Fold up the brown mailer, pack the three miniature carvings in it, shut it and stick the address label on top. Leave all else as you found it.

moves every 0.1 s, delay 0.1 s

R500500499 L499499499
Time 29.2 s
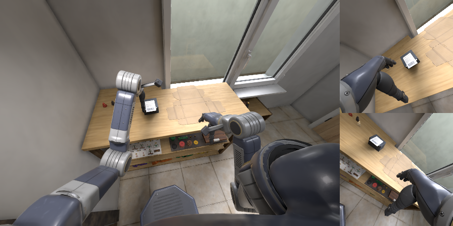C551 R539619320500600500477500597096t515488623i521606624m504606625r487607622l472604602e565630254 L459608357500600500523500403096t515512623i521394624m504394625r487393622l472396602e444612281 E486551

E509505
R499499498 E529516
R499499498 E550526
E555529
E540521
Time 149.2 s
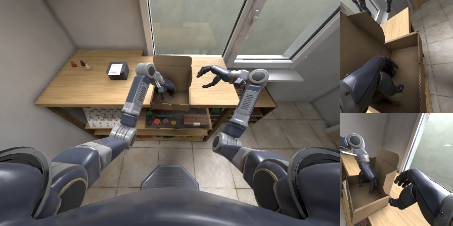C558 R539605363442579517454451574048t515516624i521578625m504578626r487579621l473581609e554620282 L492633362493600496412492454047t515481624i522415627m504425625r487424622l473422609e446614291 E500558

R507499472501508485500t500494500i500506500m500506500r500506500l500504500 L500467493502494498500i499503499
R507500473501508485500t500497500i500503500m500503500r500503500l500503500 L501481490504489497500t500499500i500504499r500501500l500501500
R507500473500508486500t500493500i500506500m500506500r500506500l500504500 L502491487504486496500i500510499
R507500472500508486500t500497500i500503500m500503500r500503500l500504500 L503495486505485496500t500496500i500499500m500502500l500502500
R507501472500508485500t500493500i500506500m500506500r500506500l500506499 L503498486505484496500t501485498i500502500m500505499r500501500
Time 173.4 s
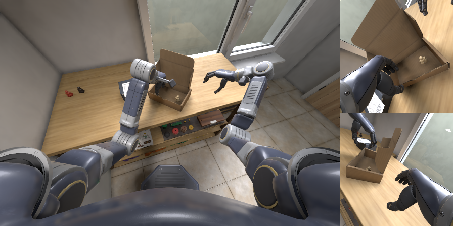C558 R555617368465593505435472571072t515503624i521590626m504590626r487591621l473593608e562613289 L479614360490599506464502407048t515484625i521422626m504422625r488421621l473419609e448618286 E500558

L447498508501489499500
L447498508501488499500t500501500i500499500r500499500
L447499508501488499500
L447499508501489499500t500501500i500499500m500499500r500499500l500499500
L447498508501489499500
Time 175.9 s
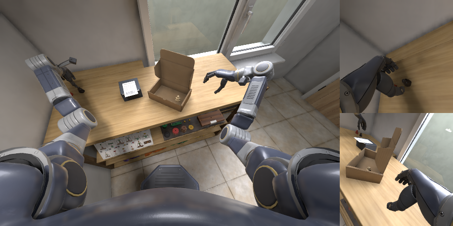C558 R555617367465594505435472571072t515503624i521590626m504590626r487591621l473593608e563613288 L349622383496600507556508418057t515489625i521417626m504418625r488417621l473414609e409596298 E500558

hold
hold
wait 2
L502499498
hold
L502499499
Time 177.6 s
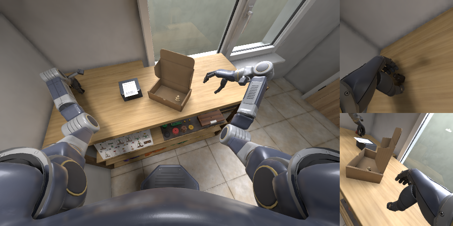C558 R555617367465594505435472571072t515503624i521590626m504590626r487591621l473593608e563613288 L348637382495600507556508418050t515485625i521420626m504420625r488420621l473418609e410600295 E500558

Lt500501500i500501500
L501501499t500502500
L501499499t500498500i500505500m500504500r500504500l500503500
Lm500505500r500505500l500504500
Lt500496500i500506500r500505500
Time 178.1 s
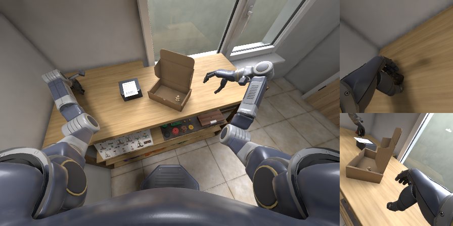C558 R555617367465593505435472571072t515503624i521590626m504590626r487591621l473593608e563613289 L348639382495600507556509418044t515482624i521424626m504422625r488422621l473420609e410600295 E500558

Lt500496500i500506500m500505500r500505500l500504500
Li500506500m500505500r500505500l500504500
Lt500496500i500506500m500505500r500505500l500504500
Lt500496500i500506500m500505500r500505500l500504500
Lt500496500i500506500m500505500r500505500l500504500
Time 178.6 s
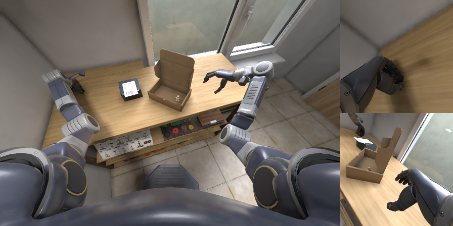C558 R555617367465593505435472571072t515503624i521590626m504590626r487591621l473593608e563613289 L348639382495600507556509418030t515477624i521434626m504431625r488430621l473426609e410600295 E500558

Lt500501500m500505500r500505500l500504500
Lt500497499i500503499m500500499r500507500l500509500
Lt500492498i500504498m500500499l500508500
Lt501486497i500505498
Lm500502499
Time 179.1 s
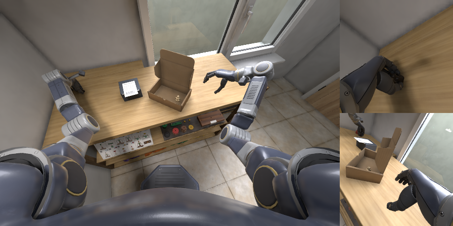C558 R555617367465594505435472571072t515503624i521590626m504590626r487591621l473593608e563613289 L348639382495600507556509418026t515476624i521437626m504433625r488439621l473436610e410600295 E500558

Li499507498r500501500l500501500
Lt501490498i499508498m500503499
hold
hold
L501492499
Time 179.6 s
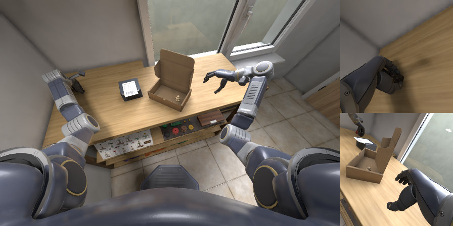C558 R555617367465594505435472571072t515503624i521590626m504590626r487591621l473593608e563613289 L348639382495600507556509418024t515474624i521437626m504433625r488440621l473438609e410600295 E500558

L501482499
L500466499
L502453499
L509448498500501500500
L518453496500503500500
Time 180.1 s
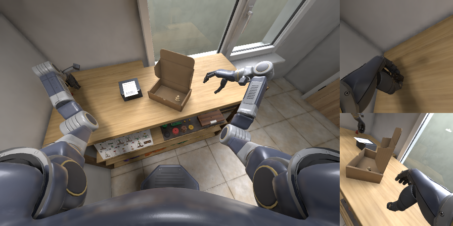C558 R555617367465594505435472571072t515503624i521590626m504590626r487591621l473593608e563613288 L348626382495600507556509418024t515474624i521437626m504433625r488441621l473438609e409598296 E500558

L533468495500507500500
L546484493500511500500
L552495492500513500500
L553499492499513499500
L554502492499512499500
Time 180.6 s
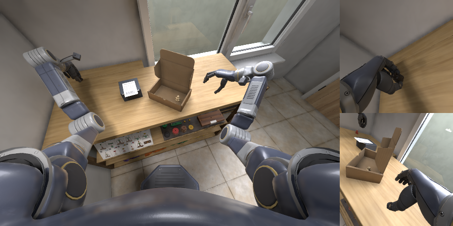C558 R555617367465594505435472571072t515503624i521590626m504590626r487591621l473593608e563613289 L367611380495600509544510411024t515474624i521437626m504433625r488441621l473438609e416603296 E500558

L554502492500512499500e516517490
L554502492500512499500e515515490
L554502492499512500500e515513491
L554502493499512500500
L553501493500512499500
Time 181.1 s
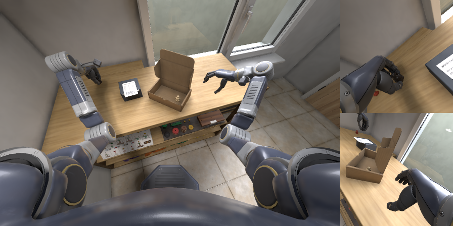C558 R555617367465593505435472571072t515503624i521590626m504590626r487591621l473593608e563613289 L396612375497600509522509403024t515474624i521437626m504433625r488441621l473438609e425612290 E500558

L553501492500512499500
L553502492499512499500
L553501492500512499500
L552501492500511500500
L552501492500511500500
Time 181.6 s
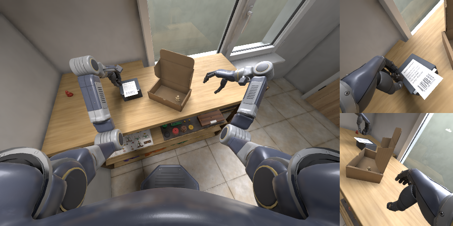C558 R555617367465593505435472571072t515503624i521590626m504590626r487591621l473593608e562613289 L425613371500600509500509400024t515474624i521437626m504433625r488441621l473438609e433617286 E500558

L552501492500512500500
L552501492500512499500
L552500492500512499500
L552501492499512500500
L552501492500511500500
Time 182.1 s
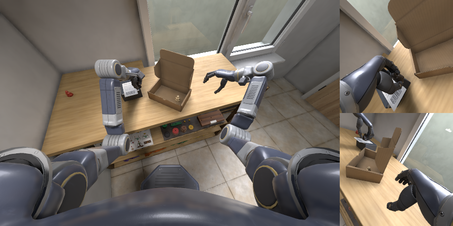C558 R555617368465593505435472571072t515503624i521590626m504590626r487591621l473593608e562613289 L454614367502600509478509403024t515474624i521437626m504433625r488441621l473438609e439619284 E500558

L552501492500511500500
L552502493500512500500
L551504496500512499500
L550507500500510499500
L546515508500506499500
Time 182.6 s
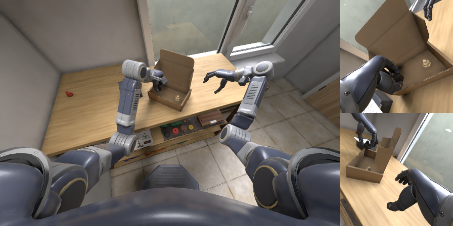C558 R555617368465593505435472571072t515503624i521590626m504590626r487591621l473593608e562613289 L483615364503600508457508410024t515474624i521437626m504433625r488441621l473438609e446618285 E500558

L539521514
L522514510
L506504503
hold
hold
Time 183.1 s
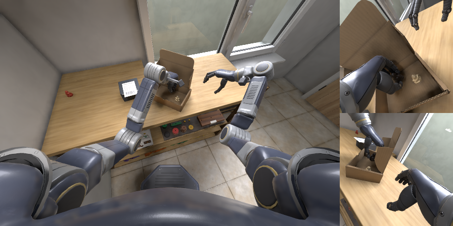C558 R554617367465593505435472571072t515503624i521590626m504590626r487591621l473593608e562613288 L500622368504600507452508413024t515474624i521437626m504433625r488441621l473438609e451616287 E500558

hold
hold
L497500500
hold
hold
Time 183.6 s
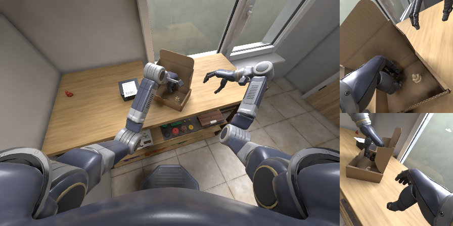C558 R554617367465593505435472571072t515503624i521590626m504590626r487591621l473593608e562613289 L499622368504600507453509412024t515474624i521437626m504433625r488441621l473438609e451617287 E500558

hold
L499512499
L499525499
L499530499
L500528499
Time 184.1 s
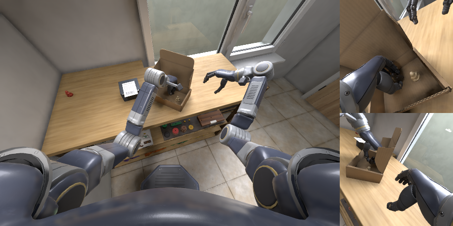C558 R555617367465593505435472571072t515503624i521590626m504590626r487591621l473593608e562613289 L499629368504600507453509412024t515474624i521437626m504433625r488441621l473438609e450618285 E500558

L500522499
L499515499t501492498i500506498m500501500
L499507498t500497499i500502499
Lt500501500i500499500m500499500r500499500l500499500
Lt500502500i500498500m500498500r500497500l500497500
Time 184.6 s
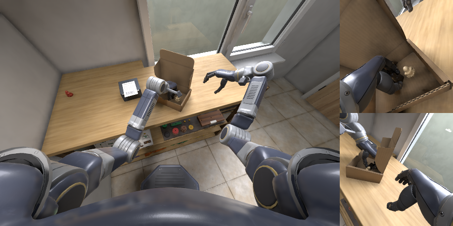C558 R555617367465593505435472571072t515503624i521590626m504590626r487591621l473593608e562613289 L499638368504600508452509412025t515474624i521436626m504433625r488441621l473438609e449621280 E500558

Lt500503500i500497500m500496500r500496500l500496500
Lt500504500i500496500m500495500r500495500l500495500
Lt500506500i500490500m500494500r500490500l500487500
Lt500504500i500492500m500497500r500490500l500489500
Lr500491500l500492500
